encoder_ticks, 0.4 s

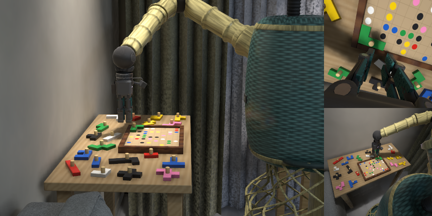R joints 124 35 49 117 -72 -62 -113, 644 -117 77, 0 0 -100, -1 100 0, 28. Torso joints 496. Camera 407 1596 502, 5 -97 -22, -100 -5 0
3463,2450,2609,3383,1231,1342,758,28,496

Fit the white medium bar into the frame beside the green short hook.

3419,2386,2634,3299,1245,1342,718,28,496
